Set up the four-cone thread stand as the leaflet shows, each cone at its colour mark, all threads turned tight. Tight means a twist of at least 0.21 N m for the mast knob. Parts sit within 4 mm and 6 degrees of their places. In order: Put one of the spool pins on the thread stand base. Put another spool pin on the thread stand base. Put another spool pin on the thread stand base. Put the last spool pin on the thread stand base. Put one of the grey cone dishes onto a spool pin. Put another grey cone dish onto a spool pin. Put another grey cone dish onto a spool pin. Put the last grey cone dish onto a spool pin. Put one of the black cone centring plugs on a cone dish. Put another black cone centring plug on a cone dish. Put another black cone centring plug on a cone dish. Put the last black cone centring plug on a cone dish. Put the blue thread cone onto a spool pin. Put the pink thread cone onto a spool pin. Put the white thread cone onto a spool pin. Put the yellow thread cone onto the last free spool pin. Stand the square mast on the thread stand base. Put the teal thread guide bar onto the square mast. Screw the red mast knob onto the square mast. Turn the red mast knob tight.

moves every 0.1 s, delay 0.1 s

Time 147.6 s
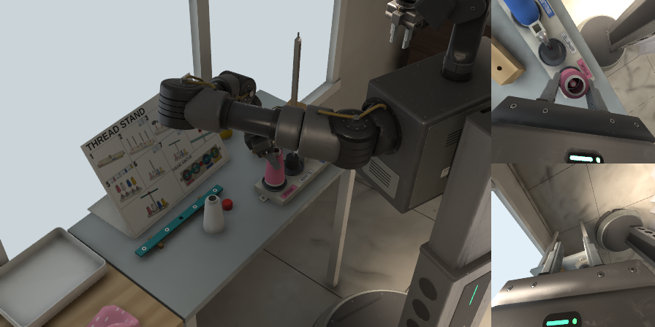C543 R625768679500600500565500424038e678679654 L524801576542591504509500400046e466711526

L500507500
hold
hold
hold
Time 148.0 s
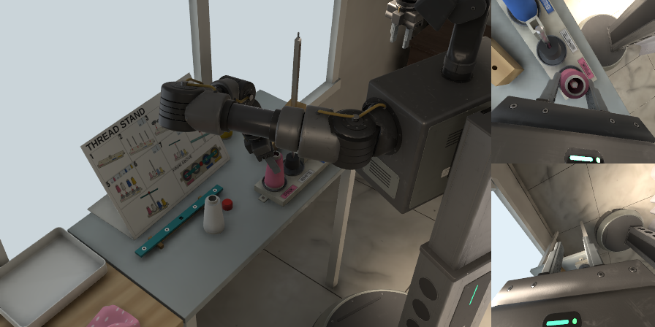C543 R625768679500600500565500424038e677679654 L524804576542591504509500400046e466712526

L500503500500500500524
hold
hold
hold
hold
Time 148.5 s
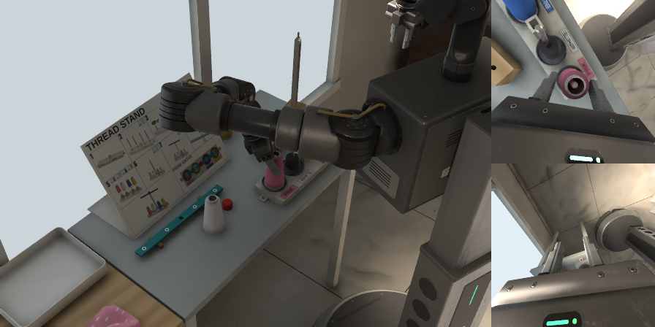C543 R625768679500600500565500424038e677679654 L524805576542591504509500400067e466713526

hold
hold
hold
hold
